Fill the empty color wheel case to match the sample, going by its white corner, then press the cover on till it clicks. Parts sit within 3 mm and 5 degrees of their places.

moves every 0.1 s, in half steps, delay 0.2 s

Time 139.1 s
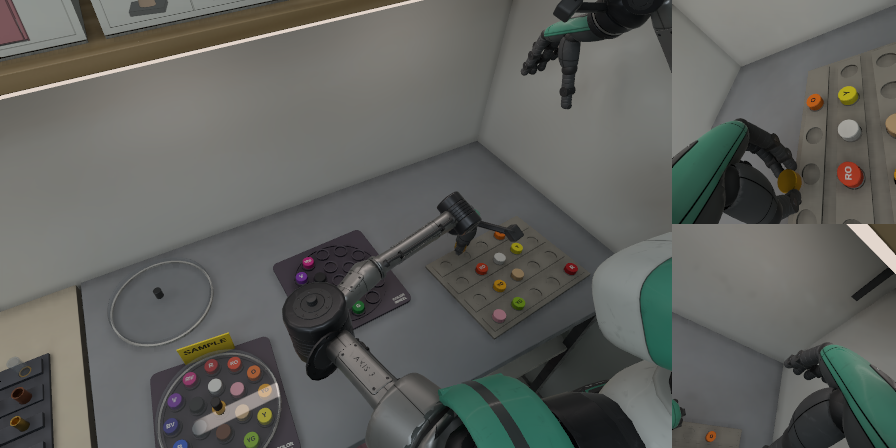C547 R589598424500600500477500597096t515488623i521606624m504606625r487607622l472604602e646612375 L562687408500600500457500410018t515471624i524438626m506437625r490460560l479460555e486641331

L392484477500492500500
L392492475498492500500
L392496475498492500500t502485496r500499498l500499498
L392502475498492500500
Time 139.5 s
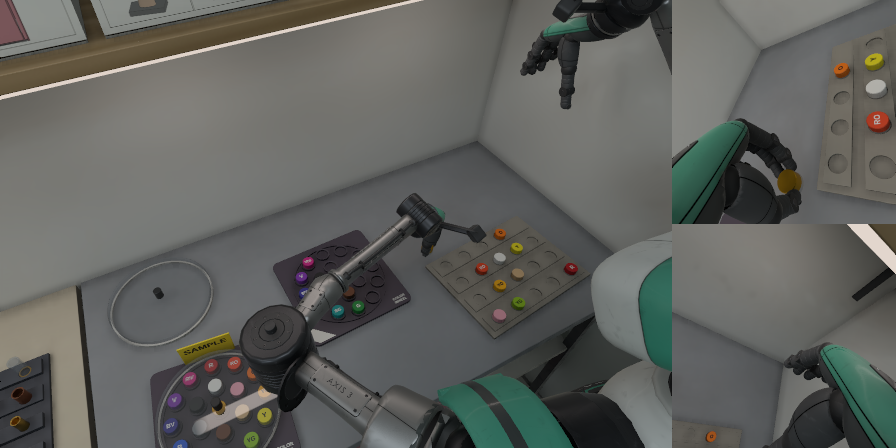C547 R589598424500600500477500597096t515488623i521606624m504606625r487607622l472604602e646612375 L541684404500600501462501407019t515471624i524438625m506437625r490459558l479459553e473637318

L392504477500492500500e462484430
L392508477500492500500r499498499
L394512476500492500500
L405518478498492500500
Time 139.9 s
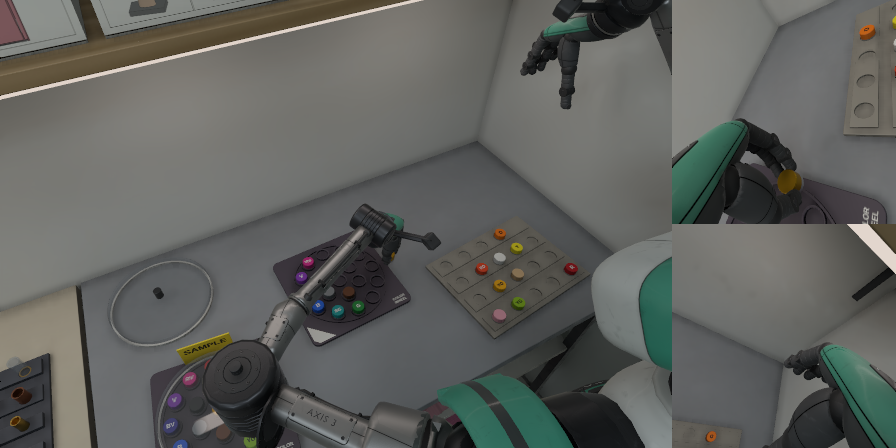C547 R589598424500600500477500597096t515488623i521606624m504606625r487607622l472604602e646612375 L519685399500600501467501405019t515471624i524438625m506437625r490458556l478458551e465635303

L416518482498492500500
L433520486500492500500
L448520489500494502500
L468518493
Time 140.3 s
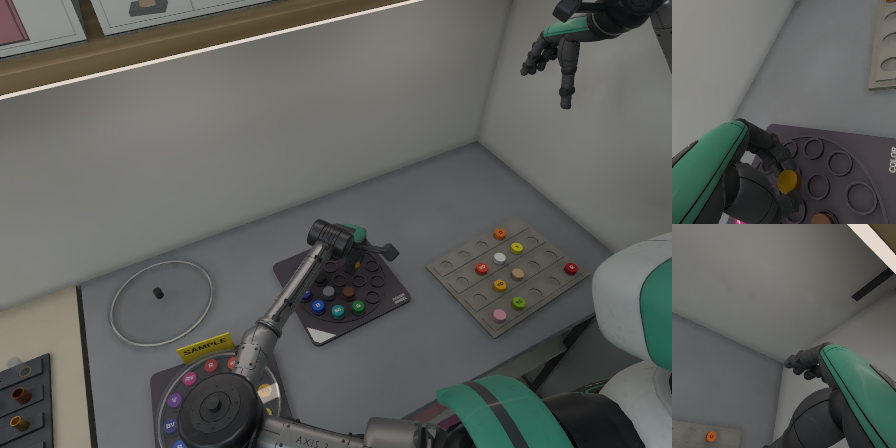C547 R589598424500600500477500597096t515488623i521606624m504606625r487607622l472604602e646612375 L501689395500600500473500404019t515471624i524438625m506437625r490457556l478458551e462634293

L480512494500498500500
L493508497
L498502498
hold
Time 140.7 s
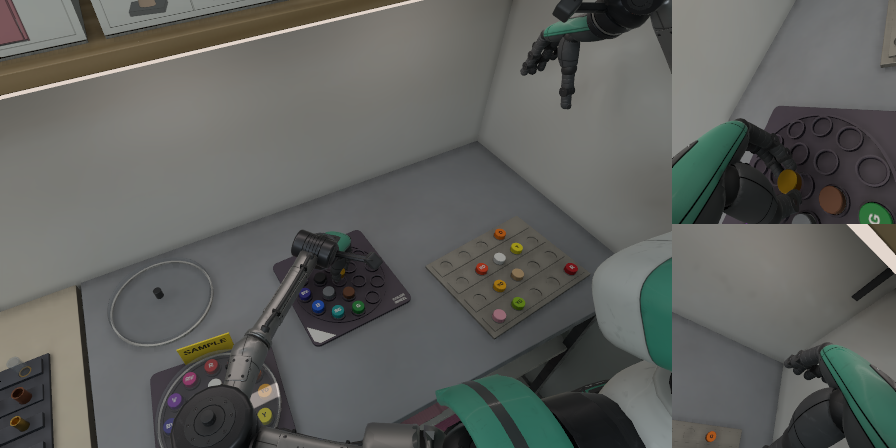C547 R589598424500600500477500597096t515488623i521606624m504606625r487607622l472604602e646612375 L497692394500600500475500403019t515471624i524438625m506437625r490457556l478458551e462634291

hold
hold
L503512503
L504524507
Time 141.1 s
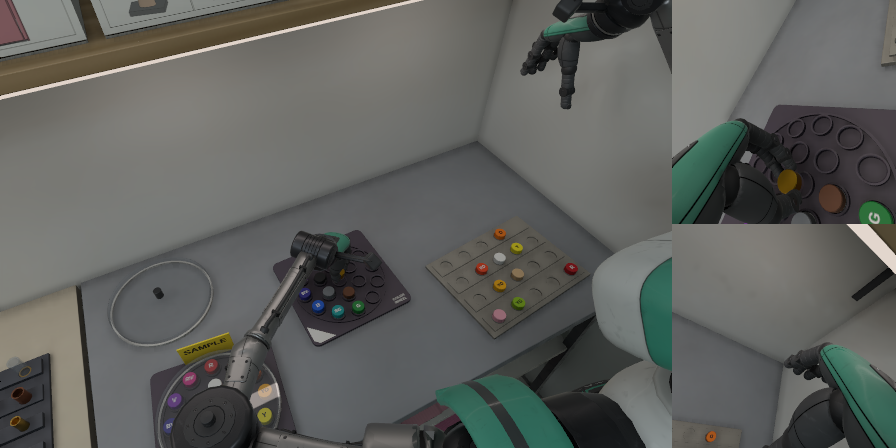C547 R589598424500600500477500597096t515488623i521606624m504606625r487607622l472604602e646612375 L497692394500600500475500403019t515471624i524438625m506437625r490457556l478458551e462634291

L503528505
L503520503
L500514500
L500508500
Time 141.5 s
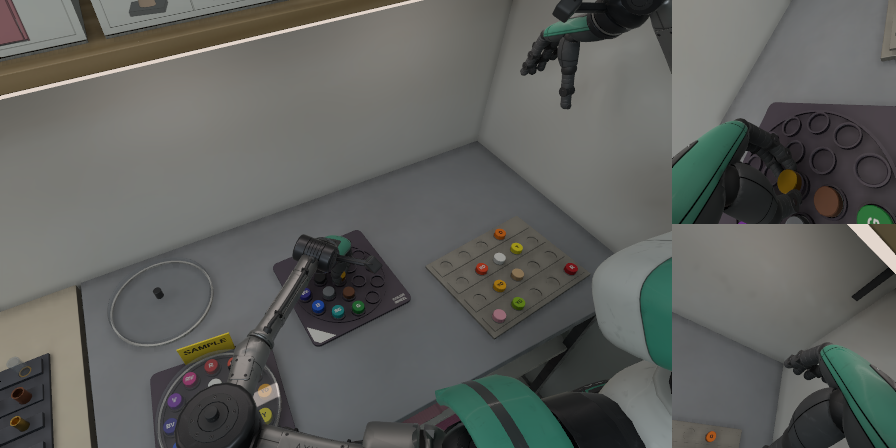C547 R589598424500600500477500597096t515488623i521606624m504606625r487607622l472604602e646612375 L497696395500600500474500403019t515471624i524438625m506437625r490457556l478458551e462636292

L500506498
L500506500t501488496i499506498m500505498
L500502500t500496499i500502499m500502499
Lt500501500i500499500m500499500
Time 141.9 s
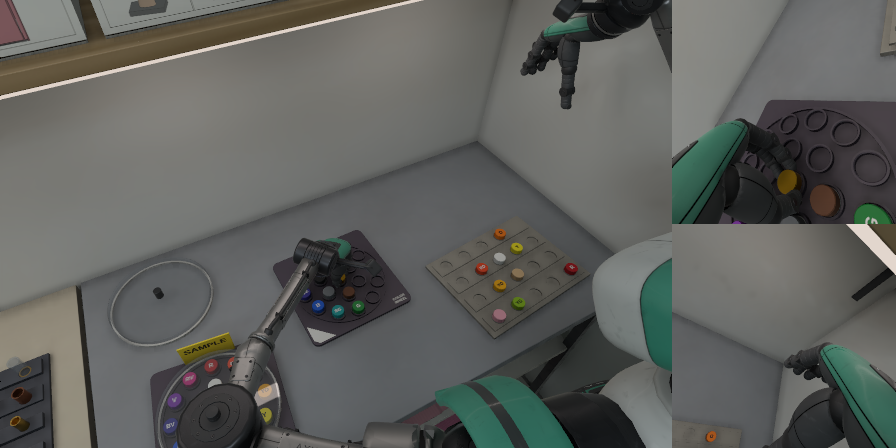C547 R589598424500600500477500597096t515488623i521606624m504606625r487607622l472604602e646612375 L497698395500600500475500403019t515471624i524438625m506438625r490457556l478458551e462636292

Lt500501500i500498500m500498500
Lt500501500i500498500m500497500
Lt500502500i500497500m500497501
Lt500503500i500496500m500495501
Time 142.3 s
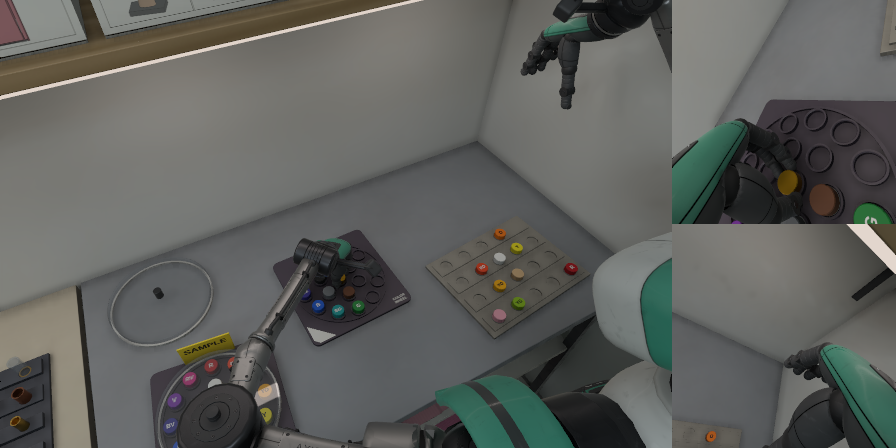C547 R589598424500600500477500597096t515488623i521606624m504606625r487607622l472604602e646612375 L497698395500600500475500403023t515474624i524436625m506437624r490457556l478458551e462636292

Lt500503500m500494501
Lt500501500m500494501
Li500498500r500502502l500501502
Lm500499500r500501504l500501503
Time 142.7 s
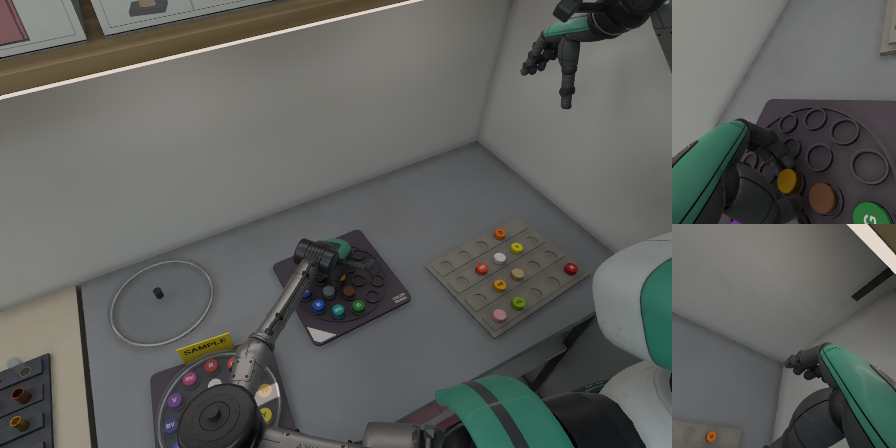C547 R589598424500600500477500597096t515488623i521606624m504606625r487607622l472604602e646612375 L497698395500600500475500403030t515476624i524432625m506431625r490457556l478458551e462636292

Lr500502507l501503504
Li500499500l501501505
Lr500500504
L500498500r500500502l500500503
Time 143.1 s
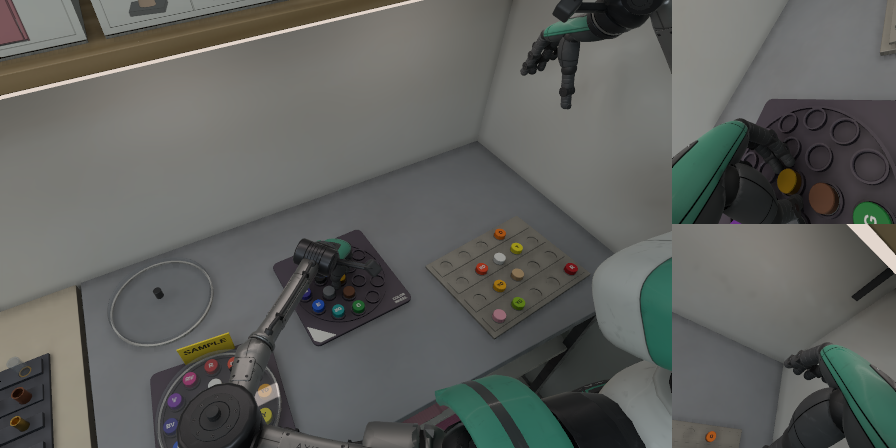C547 R589598424500600500477500597096t515488623i521606624m504606625r487607622l472604602e646612375 L497698395500600500475500403031t515476624i524431625m506430625r490459562l478461555e462636292

L500494500r500500502
L502488498r500500502l500500502
L502474498r500500502
L506462499l501500501
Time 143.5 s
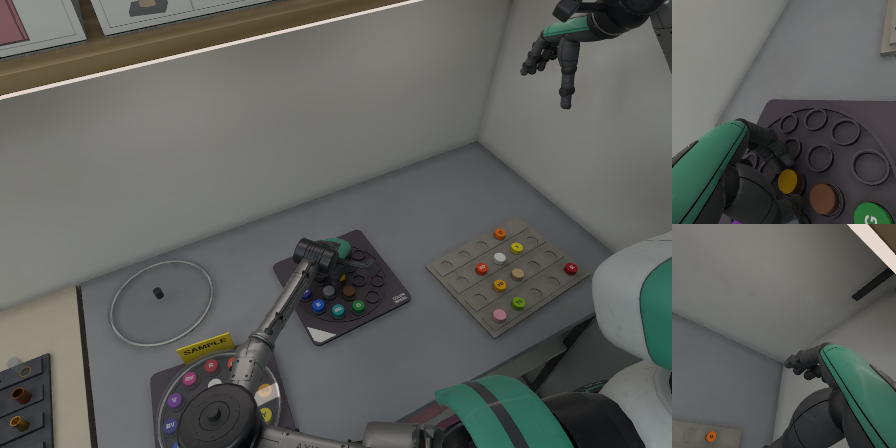C547 R589598424500600500477500597096t515488623i521606624m504606625r487607622l472604602e646612375 L497697395500600500475500403031t515476624i524430625m506430625r490459565l478461559e462636292

L529454504r500501501
L559454508500502500500t500502500i500498500m500499500e504488526
L587460512500504500500
L603472512500506500500
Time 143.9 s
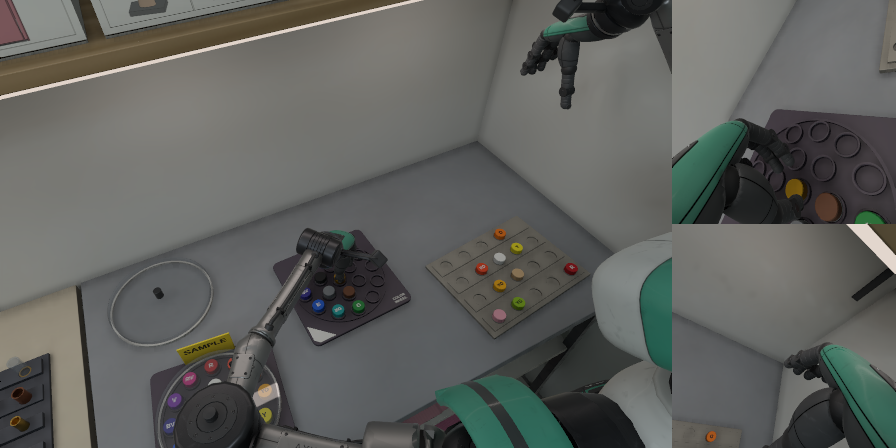C547 R589598424500600500477500597096t515488623i521606624m504606625r487607622l472604602e646612375 L503689396500600501474501403032t515476624i524430625m506430625r490460566l479461560e462634294

L614482514500506500500
L616488513500506500500
L616492513500508500500
L616496513500508500500e538508571
